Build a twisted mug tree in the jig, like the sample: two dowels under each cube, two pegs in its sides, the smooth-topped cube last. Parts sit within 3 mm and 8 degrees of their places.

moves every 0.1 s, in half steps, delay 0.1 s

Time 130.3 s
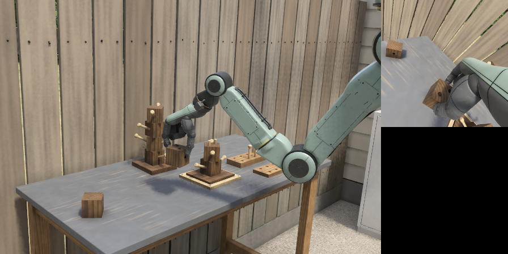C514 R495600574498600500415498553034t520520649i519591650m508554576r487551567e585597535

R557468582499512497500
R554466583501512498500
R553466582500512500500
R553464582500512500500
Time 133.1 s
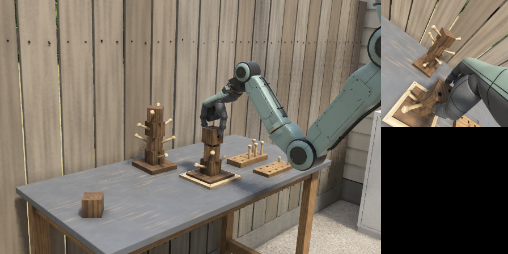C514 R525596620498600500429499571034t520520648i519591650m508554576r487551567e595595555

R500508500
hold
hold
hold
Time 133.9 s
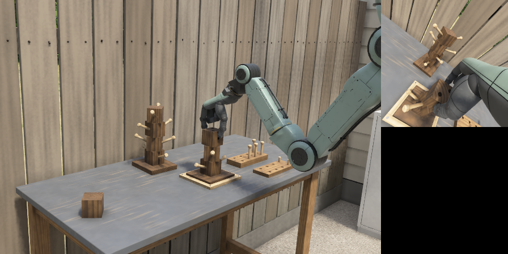C514 R525597620498600500429499570035t519519648i519591650m508554576r487551567e596596555

hold
Rt500499500i500501500
Rt500499500
Rt500495500i500506500m500500501r500499501
Rt500492500i500508500m500499506r500498506
Rt500494500m500500507r500497508
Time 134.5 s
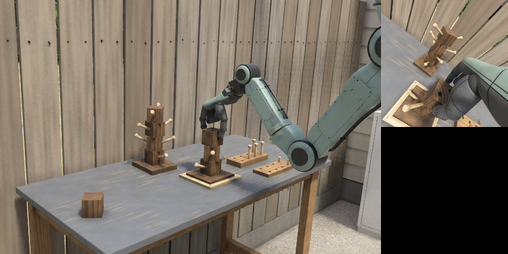C514 R525597620498600500429499570042t519514649i519597650m508554576r487551568e596596554

Rm500500507r500498508
R498496499t500504500i500498500m500499509r500499507
R500480500t500508500i501494500
R503462502t500511500i501491500
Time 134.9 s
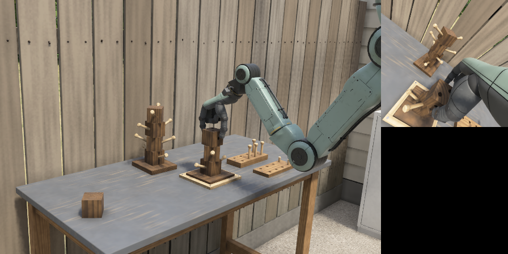C514 R525597620498600500429499570045t519512649i519600650m508553588r487548578e596596555

R518456516504500493500t500511500i500490500
R533460534510500487500t500511500i500489500
R548484551517500484500t500509500i500489500
R560512563522498480500t500509500i500495500
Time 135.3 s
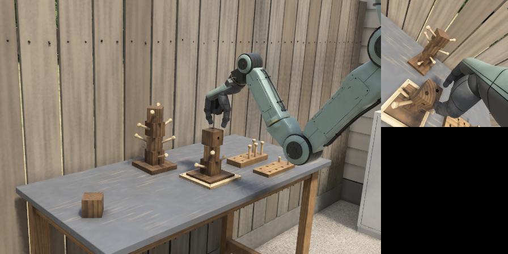C514 R529589624503600504429499570027t520524649i520588650m508552590r487548580e593592559

R565532566521498478500t500502500i500495500
R562540567521500478500t500503500i500496500
R559546565524500477500t500501500
R560548563524500477500t500508498i501492498m500500497r500501498
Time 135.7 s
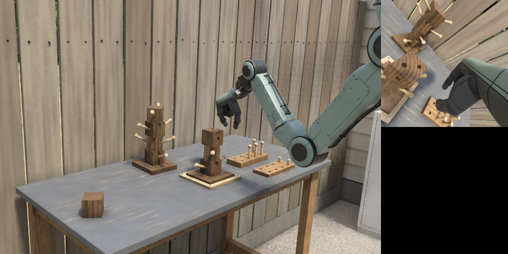C514 R545595641520596521428500570016t519531649i520580650m508552590r487548580e598594560

R560550563523500479500t500502500i500499500m499500500r500501500
R560552563523498479500t500503499i500496499m499500500
R558556562523498479500t500497501i500503501r500500501
R553558559523500481500t500498501m500500501
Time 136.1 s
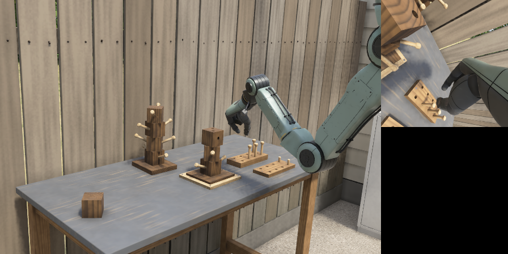C514 R559606655535586536428500569009t519536648i521576649m507552589r487549579e604598557

R542562547518500486500
R529562532514498490500
R515556514
R503542502504500498500
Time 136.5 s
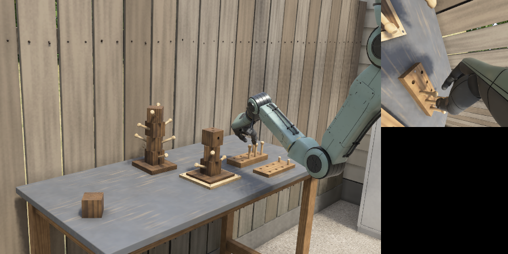C514 R568618665544578546428500569013t519533649i521579650m508552590r487549580e610601553

R498522499
R498508499
hold
hold
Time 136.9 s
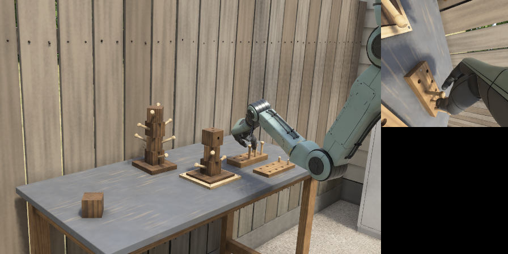C514 R568623665544577546428500569013t519533649i521579650m508552590r487549580e611602551

Rt500503500i500498500
Rt500507500i500495500
Ri500494500
Rt500506500i500494500
Rt500505500i500494500
